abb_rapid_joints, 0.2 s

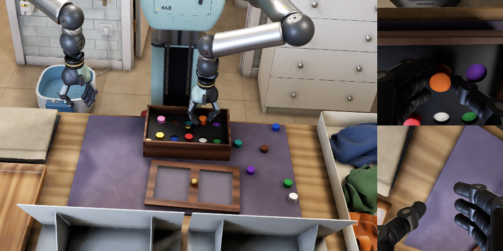R joints 119 69 -122 129 -80 5 28, 396 -339 184, 0 0 -100, -50 87 0, 35, tips 0 -27 145, 23 26 147, 0 26 147, -23 25 147. L joints 95 23 -114 129 -69 -10 97, 337 87 84, -1 0 -100, 11 99 0, 23, tips 0 21 145, 23 -18 147, 0 -19 148, -23 -18 146. Torso joints 768. Base. Camera 1822 -46 1314, -76 4 -65, 1 100 6
T_ROB_R: MoveAbsJ [118.9,69.0,-121.5,129.2,-80.0,4.8,28.1], vmax, fine, tool0;
T_ROB_R: g_MoveTo 35.4;
T_ROB_R: Set_thumb [0.0,-27.1,144.6];
T_ROB_R: Set_index [23.0,25.6,146.9];
T_ROB_R: Set_middle [0.0,26.0,147.2];
T_ROB_R: Set_ring [-23.0,25.4,146.8];
T_ROB_L: MoveAbsJ [94.6,22.7,-114.4,129.3,-69.4,-10.2,97.5], vmax, fine, tool0;
T_ROB_L: g_MoveTo 22.9;
T_ROB_L: Set_thumb [0.0,21.3,145.2];
T_ROB_L: Set_index [23.0,-17.9,146.8];
T_ROB_L: Set_middle [0.0,-19.3,147.5];
T_ROB_L: Set_ring [-23.0,-17.8,146.1];
Set_torso [767.6];
Set_base [0.0,0.0,0.0];

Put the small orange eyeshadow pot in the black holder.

T_ROB_R: Set_index [23.0,25.7,146.8];
T_ROB_R: Set_middle [0.0,25.8,147.0];
T_ROB_R: Set_ring [-23.0,25.6,146.7];
T_ROB_L: MoveAbsJ [94.2,22.8,-114.6,129.1,-69.2,-10.6,97.2], vmax, fine, tool0;
T_ROB_L: g_MoveTo 8.3;
T_ROB_L: Set_thumb [0.0,14.7,143.0];
T_ROB_L: Set_index [23.0,-17.8,146.8];
T_ROB_L: Set_middle [0.0,-9.3,144.2];
T_ROB_L: Set_ring [-23.0,-17.7,146.2];
Set_base [0.1,-0.1,0.0];
